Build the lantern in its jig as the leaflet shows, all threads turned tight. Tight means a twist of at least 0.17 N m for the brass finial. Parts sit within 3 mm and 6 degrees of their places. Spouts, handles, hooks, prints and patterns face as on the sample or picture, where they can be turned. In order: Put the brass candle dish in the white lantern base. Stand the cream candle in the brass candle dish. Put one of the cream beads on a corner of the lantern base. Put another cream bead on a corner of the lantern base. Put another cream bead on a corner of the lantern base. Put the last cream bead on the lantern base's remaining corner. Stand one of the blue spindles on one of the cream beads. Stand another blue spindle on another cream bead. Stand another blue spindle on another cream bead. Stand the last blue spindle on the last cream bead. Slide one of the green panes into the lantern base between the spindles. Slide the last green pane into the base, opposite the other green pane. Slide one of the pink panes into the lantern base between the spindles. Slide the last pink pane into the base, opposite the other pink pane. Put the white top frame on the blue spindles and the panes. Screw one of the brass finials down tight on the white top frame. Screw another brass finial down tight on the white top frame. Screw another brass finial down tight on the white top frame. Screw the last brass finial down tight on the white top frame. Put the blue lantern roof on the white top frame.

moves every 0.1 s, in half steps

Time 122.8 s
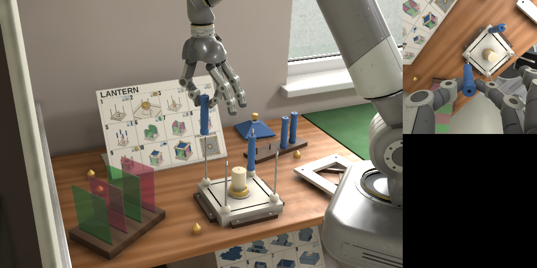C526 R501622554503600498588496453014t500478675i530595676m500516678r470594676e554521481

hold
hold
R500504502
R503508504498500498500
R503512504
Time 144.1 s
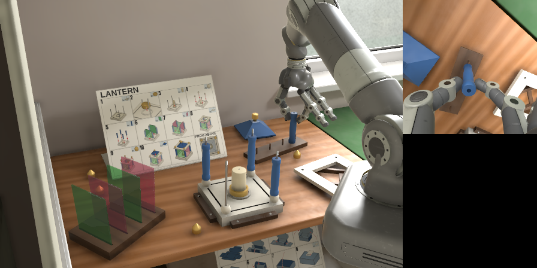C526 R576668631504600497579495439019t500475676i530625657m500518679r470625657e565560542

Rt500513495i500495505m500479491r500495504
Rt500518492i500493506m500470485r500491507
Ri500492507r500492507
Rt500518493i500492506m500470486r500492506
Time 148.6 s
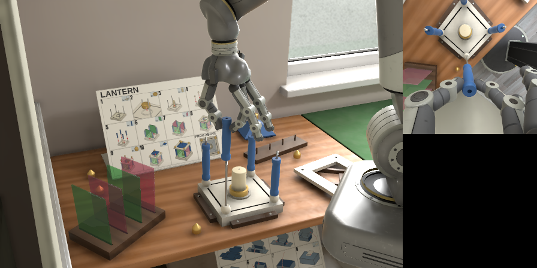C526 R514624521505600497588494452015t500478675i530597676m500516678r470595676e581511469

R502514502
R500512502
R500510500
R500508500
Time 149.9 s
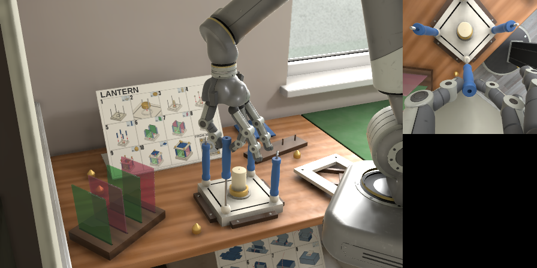C526 R514639521505600497588494452015t500478675i530597676m500516678r470595676e572513472

R500576500
R500574500
R500560500
R500544500
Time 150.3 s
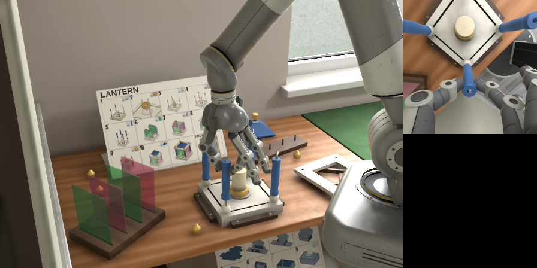C526 R514655521506600497588494452015t500478675i530597676m500516678r470595676e561517474

R500528500
R500516500
hold
hold
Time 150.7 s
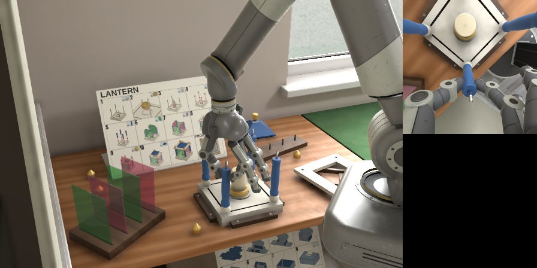C526 R514659521505600497588494452015t500478675i530597676m500516678r470595676e559518475

Rt500513495m500477490
Rt500505498m500492497
Rt500499500m500501500
Rt500498500m500502500
Rt500497500m500503500
Rt500496500m500503500
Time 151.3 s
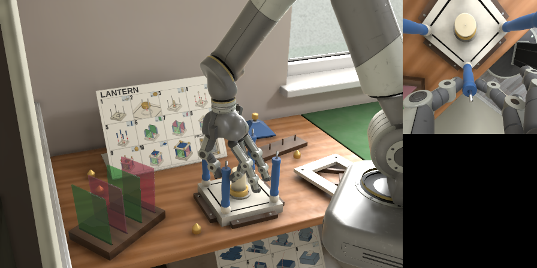C526 R514659521505600497588494452021t500475675i530597676m500519678r470595676e559518475

Rt500486500i500513492m500515499r500515492
Rt500488501i500517490m500514500r500517491
Rt500492500i500516490r500517490
Ri500516489r500516489
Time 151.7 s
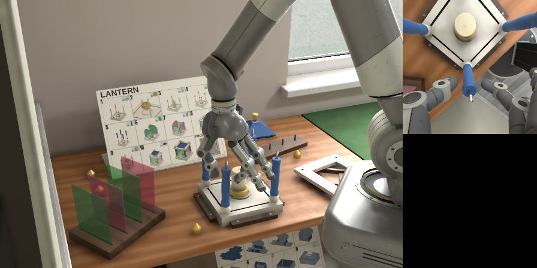C526 R514659521505600497588494452043t500465676i530609669m500531678r470608669e559518475

R500498500i500512491r500514490
R500492500i500509492
R500484500r500505496
R500474500r500502498
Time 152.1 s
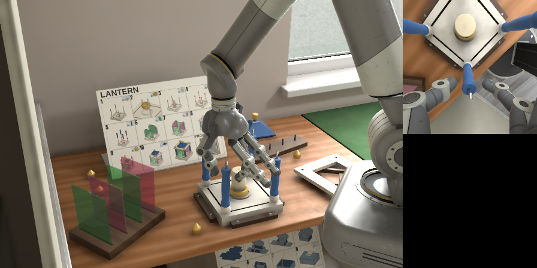C526 R514657521505600497588494452046t500464675i530623658m500534678r470622659e560518475

R500470500
R500476500i500501499
R500486500
hold
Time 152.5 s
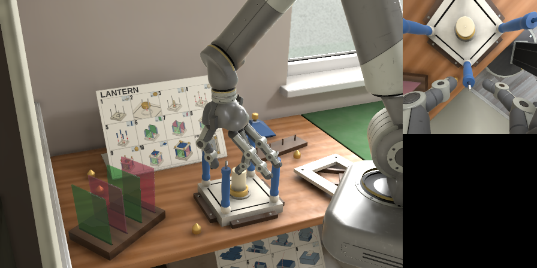C526 R514652521505600497588494452046t500464675i530624657m500534678r470624657e564516474

hold
hold
Rt500494503i500497503m500506502r500497503
Rt500477506i500488510m500523504r500487510
Rt500461505i500476517m500536503r500477516
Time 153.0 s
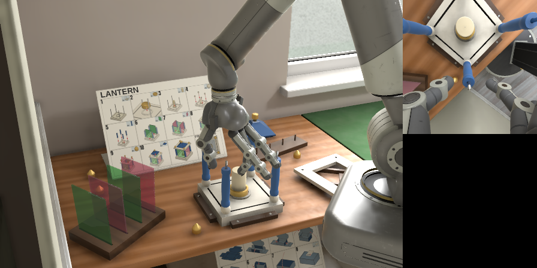C526 R514652521505600497588494452059t500458678i530621660m500541680r470621660e563516474

Rt500450498i500471518m500547499r500470518
Rt500464496i500477513m500533497r500477512
Rt500478495m500520496
Rt500488496i500494502m500510497
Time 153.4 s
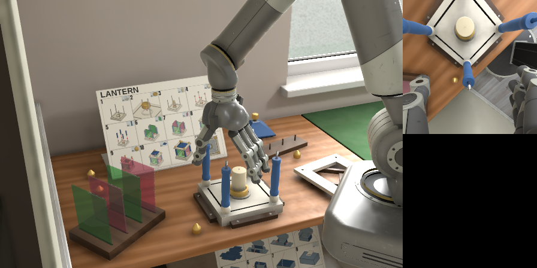C526 R514652521505600497588494452151t500412678i530592678m500586679r470591678e563516474

hold
R500498500t500499498i500497500m500499499r500497500
R498492500498498500500t500510500i500489500m500489500r500488501
R492486502500496500500t500511500i500488500m500488500r500488500
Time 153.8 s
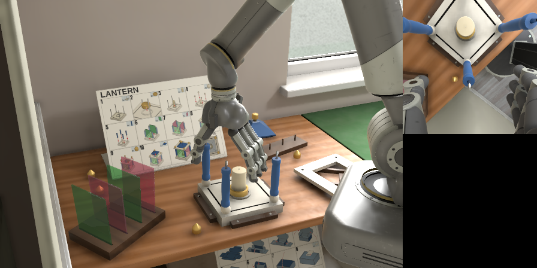C526 R514651521505600496588494453145t500414677i530583679m500582679r470583679e564516474

R488476500500492500500t500511500i500489500m500489500r500489500
R481468498500488500500t500508499i500489499m500490499r500490499
R476460501500484500500t500507500i500489500m500489500r500489500
R471452499500482500500t500506500i500489500m500489500r500489500
